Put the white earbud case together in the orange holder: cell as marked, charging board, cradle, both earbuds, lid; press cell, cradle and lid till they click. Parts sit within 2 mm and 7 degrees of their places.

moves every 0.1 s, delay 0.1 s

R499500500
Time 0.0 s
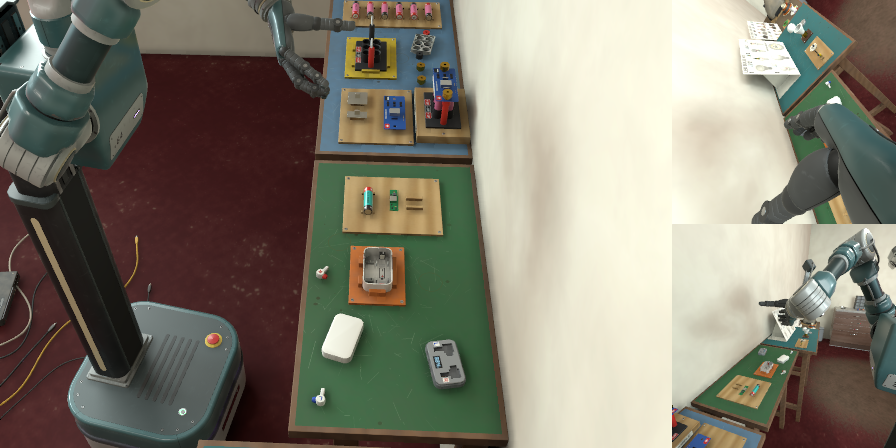C548 R495665498593513466463540416096t515488623i521606624m504606625r487607622l472604602e428613476

B502505504
B507517515
B512530527
B516539534
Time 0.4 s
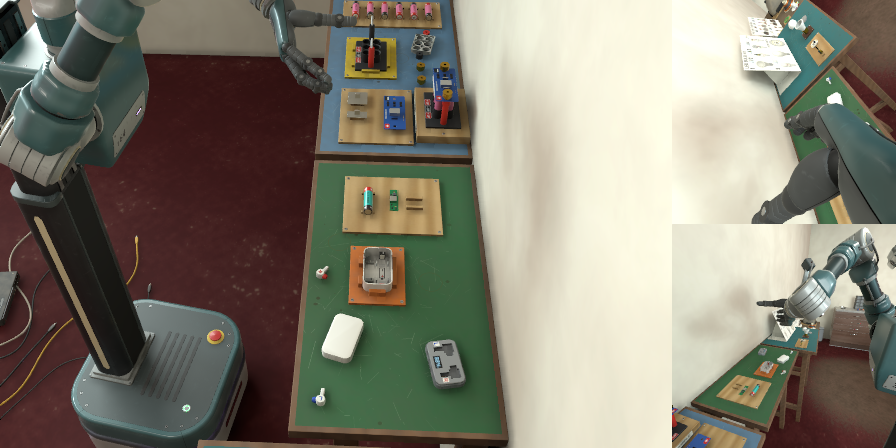C548 R498664507594513470467541415096t515488623i521606624m504606625r487607622l472604602e433613483

B515538533
R499499501 B511527523
B504510510
hold
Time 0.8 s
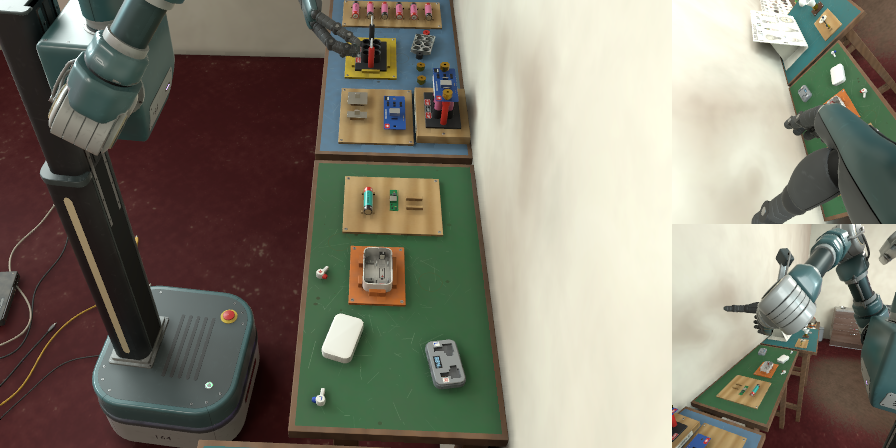C548 R506665529596513476473540412096t515488623i521606624m504606625r487607622l472604602e441613498

R495498492
hold
hold
hold
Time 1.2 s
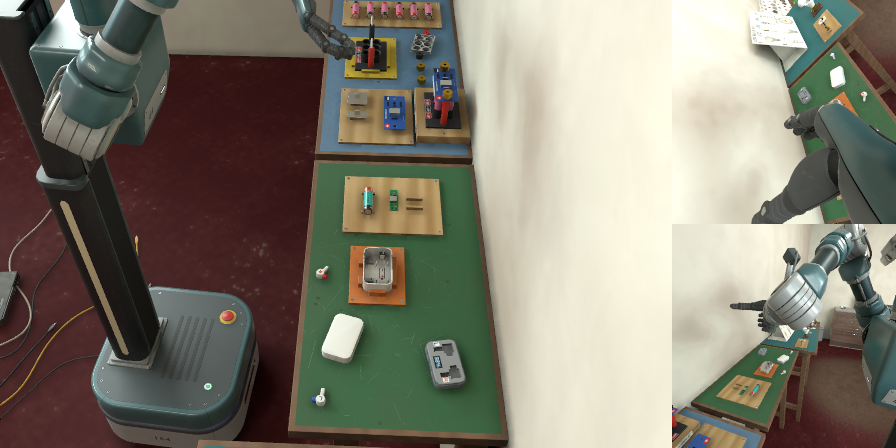C548 R505665526596513476473540413096t515488623i521606624m504606625r487607622l472604602e441613497

hold
hold
hold
hold
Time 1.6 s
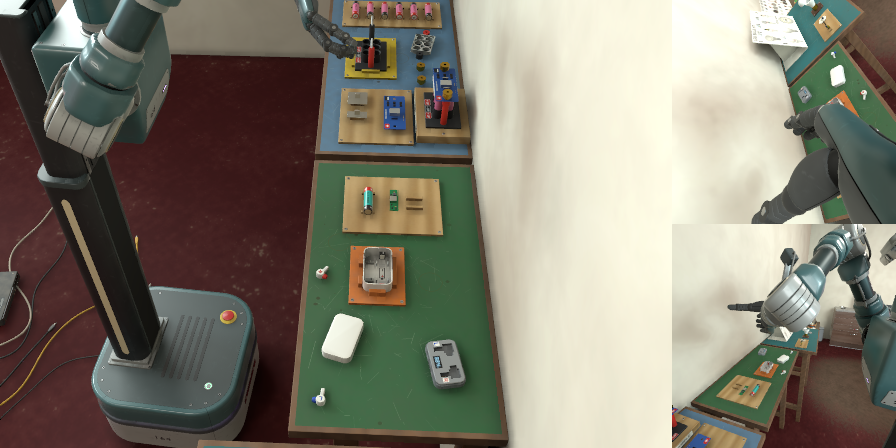C548 R505665527596513476473540413096t515488623i521606624m504606625r487607622l472604602e441613497

hold
Ri499500500m500491500r500498500
Ri497500500m500470494r500475500l501490505
Ri495500500m501448474r501445484l504460505
Ri495500500m502451454r502442458l507438483
Rm502472458r502464448l506450456
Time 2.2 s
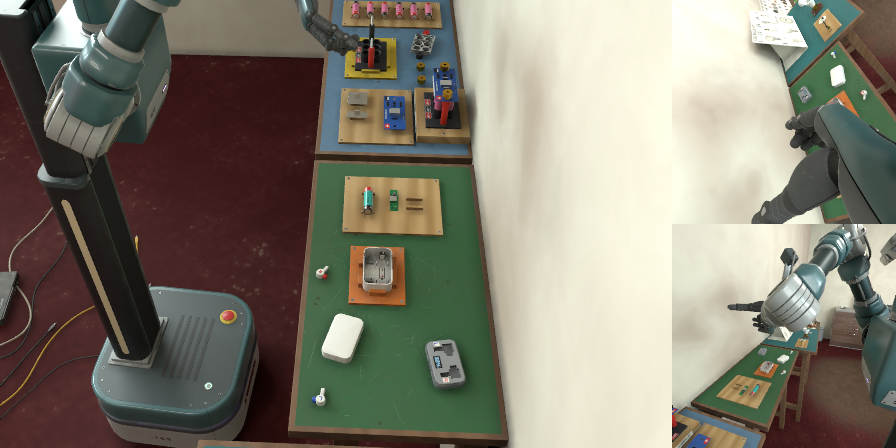C548 R505665527596513476473540413080t515488623i517605624m505561608r488562613l475575609e441613497

Rr501489463l503478457
Rr501499485l500499475
Rl500500494
Rr500500499l501500498
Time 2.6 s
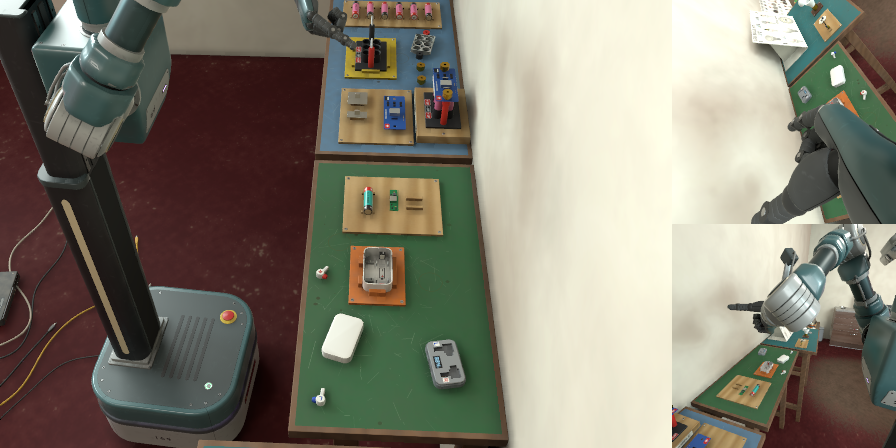C548 R505665527596513476473540413072t515488623i515605624m506544575r490540567l478539562e441613497

Rl501500498
hold
hold
Rl500500499
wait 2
R499507496499494504500t500502501i500494502e508502486
R499514491498488508500t500507502i500487502e517505470
